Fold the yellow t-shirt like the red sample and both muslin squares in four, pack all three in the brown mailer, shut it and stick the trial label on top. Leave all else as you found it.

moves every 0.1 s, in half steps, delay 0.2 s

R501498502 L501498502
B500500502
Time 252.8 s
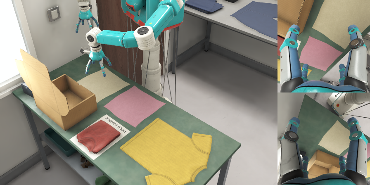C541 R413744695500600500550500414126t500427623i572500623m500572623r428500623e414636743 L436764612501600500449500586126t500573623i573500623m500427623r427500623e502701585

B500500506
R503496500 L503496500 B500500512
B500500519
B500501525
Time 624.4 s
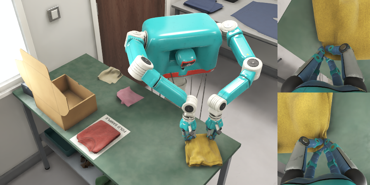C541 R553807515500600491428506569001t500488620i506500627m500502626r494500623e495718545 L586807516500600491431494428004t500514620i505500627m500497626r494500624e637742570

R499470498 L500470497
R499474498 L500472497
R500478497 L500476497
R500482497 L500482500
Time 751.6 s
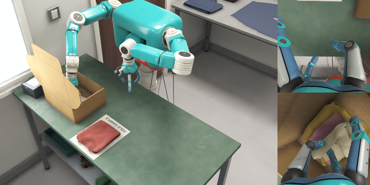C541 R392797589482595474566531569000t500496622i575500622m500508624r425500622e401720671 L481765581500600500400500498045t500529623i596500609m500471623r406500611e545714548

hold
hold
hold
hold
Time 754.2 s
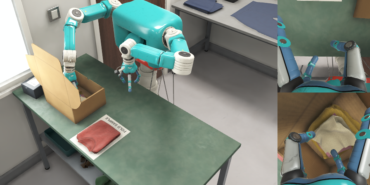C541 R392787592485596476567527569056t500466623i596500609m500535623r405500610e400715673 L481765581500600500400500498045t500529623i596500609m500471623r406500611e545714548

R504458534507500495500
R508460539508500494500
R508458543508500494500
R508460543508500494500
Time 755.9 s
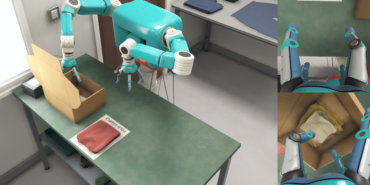C541 R394772605492599485568516571056t500466623i596500609m500535623r405500610e395702684 L481765581500600500400500498125t500569624i574500623m500431625r425500623e545714548

Lr501500500
Rt500495502i497500502m500505502r501500501
Rt500482504i490500508m500517504r509500507
Rt500472503i482500512m500530502r517500511
Rt500468499i480500512m500532499r520500512
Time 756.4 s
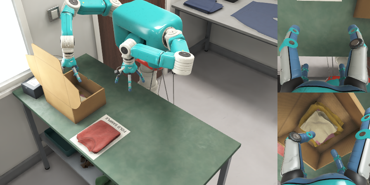C541 R394772605492599485568516571057t500465623i595500609m500535623r405500610e395702684 L481765581500600500400500498126t500573623i572500623m500428623r428500623e545714548

Rt500478497m500524497r515500508
Rt500488497
Rt500495498m500505498
Rt500498499
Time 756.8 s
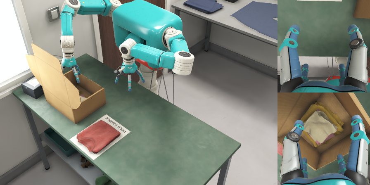C541 R394772605492599485568516571123t500432625i576500622m500568625r424500622e395702684 L481765581500600500400500498126t500573623i572500623m500427623r428500623e545714548

R501496502t500504499i495500500m500496499r505500500 L500496500t500495500i495500500m500504500r504500500
R496490505501498502500t500512500i487500500m500488500r513500500 L496490498498500501500t500488500i488500500m500512500r512500500
R494482509501496502500t500512500 L491482494t500488500i488500500
R491478511501494502500t500510500i489500500m500489500r510500500 L488476489497500502500t500490500i489500500m500510500r510500500
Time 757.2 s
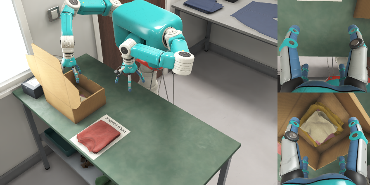C541 R394772605492599485568516571126t500428623i572500623m500572623r428500623e395702684 L481765581500600500400500498126t500572623i571500623m500428624r428500623e545714548

R489476512500492503500t500506500i489500500m500490500r510500500 L485474489t500493500i489500500m500510500r510500500
R488474514501490504500t500505500i488500500m500489500r511500500 L482472488498500504500t500494500i488500500m500510500r511500500
R484472516501488504500t500505500i489500500m500489500r511500500 L479472488496500505500t500495500i489500500m500510500r511500500
R484468519501488504500t500506500i489500500m500489500r511500500 L477468485495500503500t500495500i489500500m500510500r511500500
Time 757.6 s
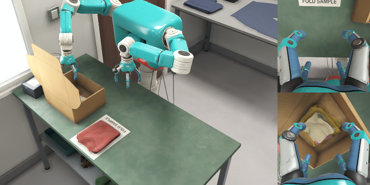C541 R392769607491599486565517574103t500442624i558500623m500558624r442500624e394700686 L478761578499600498400499498103t500558623i557500623m500442624r442500624e544713548

R482466520501488504500t500507500i488500500m500489500r511500500 L474466484495500503500t500493500i488500500m500510500r511500500
R481466518501488504500t500508500i488500500m500489500r511500500 L471466484496500505500t500492500i488500500m500511500r511500500
R479464519501488504500t500508500i488500500m500488500r512500500 L469466480496500505500t500491500i489500500m500511500r512500500
R478462521502486506500t500509500i495500500m500495500r505500500 L468464479493500505500t500492500i495500500m500511500r505500500
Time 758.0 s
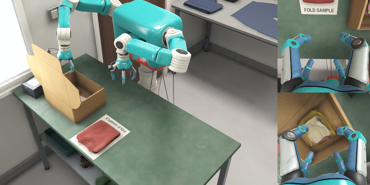C541 R388763611489598485557518580083t500448624i544500623m500545624r455500624e393697691 L473754575496600496400496498084t500551624i544500623m500454624r455500624e540711549

R478462521502484506500t500509500i495500500m500494500r506500500 L466464480493500505500t500491500i496500500m500506500r506500500
R477462523502484506500t500511499 L463464479495500506500t500495499m500502499r502500499
R475462523502484506500t500508498i485500496m500484496r516500496 L459466477495500506500t500491498i484500496m500515496r517500496
R473462524502484506500t500503500i499500500m500498500r502500500 L458466476493500505500t500497500i499500500m500502500r502500500
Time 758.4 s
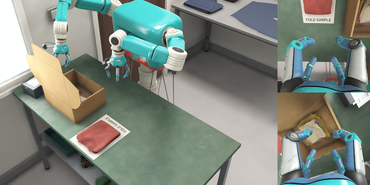C541 R383755615487598485547520586064t500459624i535500623m500536624r464500624e391694695 L465747570493599492400492498062t500541624i535500623m500465624r464500624e535709550

R473460524501484504500t500507498i491500497m500491497r509500497 L459468477493500505500t500496500
R469458522499484506500t500501501i506500501m500506501r494500501 L455468478495500506500t500498501m500495501
R465458520500484507500 L455468478495500506500
R463456517500484507500 L452468477492500506500
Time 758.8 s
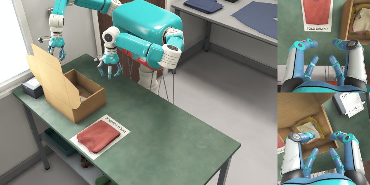C541 R377747620484597484535521591048t500467623i528500622m500528622r472500622e390691701 L456740564489599488401488498051t500535623i529500623m500470623r470500623e529706552

R459456514500484507500i503500501 L452470480492500506500
R458458513499484508500 L450470481495500506500
R455460509499484508500 L451472479495500506500
R456466504500486507500 L453478479495500506500
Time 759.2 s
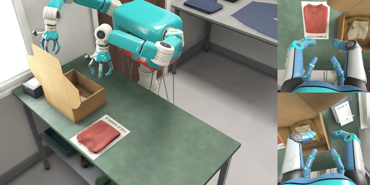C541 R368738623482597482523522595052t500467623i532500623m500532623r468500623e389690705 L445734559485597483401484499052t500533623i533500623m500468623r468500623e520704555

R458474500499486506500 L455482478495500506500
R462482498499486506500 L457488477493500505500
R465486495499488506500 L459492477493500505500
R466490490499490506500 L464494477496500505500
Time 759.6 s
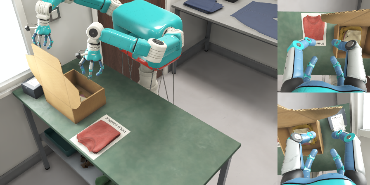C541 R358731624479595478510524596052t500467623i533500623m500532623r467500623e389690705 L434729554481596480402480500052t500533623i533500623m500468623r468500624e512702559

R467494484499492506500 L466496475496500505500
R467496481501494504500 L468498476495500503500
R466496480501494504500 L469498477
R468496479500494503500 L475498478497500502500
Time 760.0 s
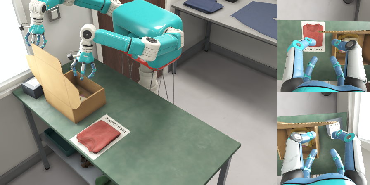C541 R350730622477594476502525597052t500467623i533500623m500533623r467500623e390693701 L425729548478595477403477500052t500533623i533500623m500468623r468500624e505702563

R471496479500494503500 L477500482
R475496481500496503500 L480500485498500504500
R478496483500498503500 L484500487
R489496491500498503500 L491498491498500501500
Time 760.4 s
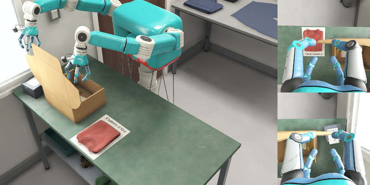C541 R343729617476594475497525597052t500467623i533500623m500533623r467500623e394697689 L419729543476594475403476501052t500533623i533500623m500468623r468500624e499702567

hold
hold
hold
hold
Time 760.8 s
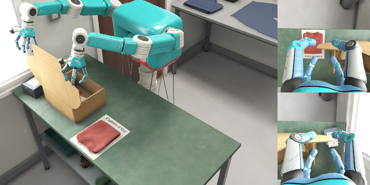C541 R340730614476594475494525597052t500467623i533500623m500533623r467500623e400702679 L416729541475593474403475501052t500533623i533500623m500468623r468500624e496703569

hold
hold
L504498502
hold
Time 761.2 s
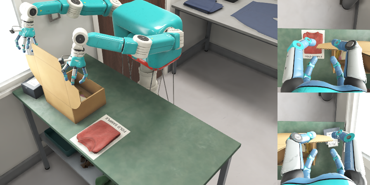C541 R340729614475594475495525597052t500467623i533500623m500533623r467500623e400701679 L416729541475593474403475501052t500533623i533500623m500468623r468500624e496703569

hold
hold
R503506500t500504500i497500500m500497500r503500500 L501506502t500496500i496500500m500503500r504500500
R503514500t500506500i495500500m500495500r505500500 L501514502t500495500i495500500m500505500r506500500
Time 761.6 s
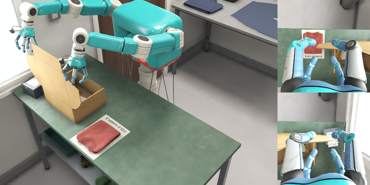C541 R339729614475594475495525597052t500467623i533500623m500533623r467500623e400701679 L416729541475593474403475501052t500533623i533500623m500468623r468500624e497703568

R501522504i495500500 L500522503t500495500i494500500
R502528503t500506500i495500500m500495500r505500500 L498528504t500495500i494500500m500505500r506500500
R504532502i495500500m500495500r505500500 L500530503t500495500i495500500m500505500
R503532500498500501500t500501500i499500500m500499500r501500500 L500532503t500496499i494500498m500506499r507500498
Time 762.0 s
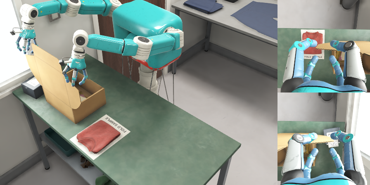C541 R340733614475594475495525597044t500472623i529500623m500529623r471500623e396701684 L416733541475593474403475501044t500528623i529500623m500471623r472500624e497705567

R503532500t500507498i490500497m500490497r510500497 L500532503t500488496i483500493m500517494r518500493
R504530502t500501500i498500500m500498500r502500500 L498528504t500499500i499500500m500501500r501500500
R504524502t500506498i492500498m500493498r507500498 L500524503t500502501r496500501
R502516503t500498500i502500501m500502501r498500501 L501518502i508500503
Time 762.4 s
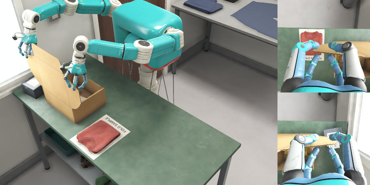C541 R340740614475593474495525597035t500476623i525500623m500525623r475500623e391702689 L416740541475593474403475501030t500522622i521500622m500479622r480500622e498708565

R501506502t500498501m500502501r498500501
R501500502 L502500503r498500501
Rt500498501
hold
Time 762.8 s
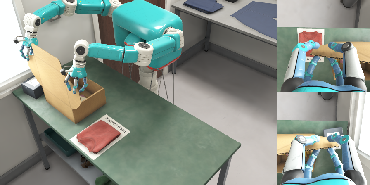C541 R340745615475593474495525597030t500478622i522500622m500522622r478500622e390704691 L415745542475593474403475501033t500524623i523500623m500477623r477500623e498711564

Rt500505499i497500500m500496500r504500500 Lt500496500i496500500m500503500r504500500
R502496503500500497500i496500500 L501496502502500499500t500495500m500504500r505500500
R505496504502500496500t500506500i496500500m500495500r505500500 L502496503503500498500t500495500i496500500m500504500r505500500
R506498505505500497500t500504500i496500500m500495500r505500500 L505496507502500496500t500495500i495500500m500504500r505500500
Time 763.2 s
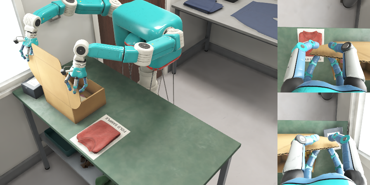C541 R340745615475593474495525597030t500478623i522500623m500522623r478500623e390704691 L415745542475593474403475501031t500522623i523500623m500477623r478500623e499711564

R507496507505500497500t500504500i496500500m500495500r505500500 L509496509504500495500t500495500i495500500m500504500r506500500
R510496510504500495500t500505500i496500500m500495500r505500500 L510498510505500497500t500495500m500504500r506500500
R511496512504500495500t500505500i495500500m500495500r505500500 L510498510505500497500t500495500i495500500m500505500r506500500
R511498512505500497500t500505500i495500500m500495500r505500500 L512498511504500495500t500495500i495500500m500505500r506500500
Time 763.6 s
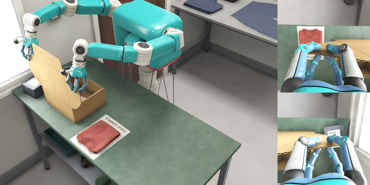C541 R341745616478595477496522597019t500484623i518500623m500517623r483500623e390704689 L416745543478595477402478500020t500516623i517500623m500482623r483500624e498710565

R511498512505500497500t500499500i495500500m500495500r505500500 L512498511504500495500t500495500i495500500m500505500r506500500
R511498512504500495500i495500500m500495500r505500500 L510498510505500497500t500495500i495500500m500505500r506500500
R511498512504500495500i495500500m500495500r505500500 L510498510505500497500t500498500i495500500m500505500r506500499
R511498509505500497500i499500500m500494500r506500500 L510498510504500495500t500500499i495500500m500505500r501500499
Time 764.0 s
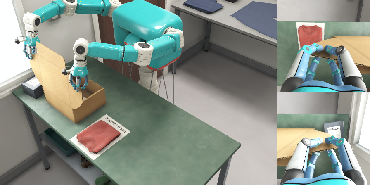C541 R343745618481596480496519598011t500487623i513500623m500511623r488500623e390703691 L418745545481596480402481500010t500511624i512500623m500487623r489500624e498710564

R510498508505500497500m500496500r506500500 L510500510504500495500i498500500m500505500
R510500508505500497500t500501500i497500499m500497499r504500499 L509500509505500497500t500496498i496500498m500503498r506500497
R509500509503500498500t500506498i490500496m500492495r508500495 L509500509503500498500t500491496i490500494m500509494r513500494
R505498507500500497500t500510495i484500491m500486490r513500490 L506498505502500499500t500487494i484500490m500514490r518500490
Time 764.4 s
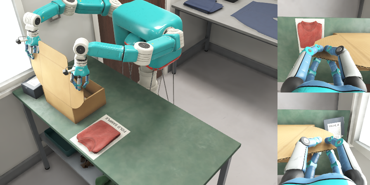C541 R345745620484597484497516599010t500485623i512500624m500508625r493500625e390703691 L420746547484597483401484499007t500511623i510500624m500491624r490500624e498710564

Rt500511494i481500489m500482488r516500488 Lt500487493i483500489m500516490r518500489
Rt500507496i485500491m500485491r514500491 Li484500490
Rt500504498i488500494m500489494r511500494 L501498502
hold
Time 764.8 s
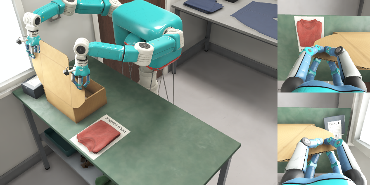C541 R346746621486598484497515599004t500489622i509500623m500507623r494500623e390703692 L421746548485598485401485499003t500508623i508500623m500492622r493500623e499710564

hold
Rm500488493r512500493
R504498502500504500500t500509495i482500489m500482488r517500488 L502498503500496500500t500483489i477500484m500522484r525500483
R509498506500510497500t500512493i478500485m500478484r522500484 L507498507503488500500t500479486i472500478m500527479r530500477
R512498511500516497500 L511500512504484502500t500479485i471500477m500528478r530500476
R515498511498520497500m500478484e495482518 L512500514504480502500
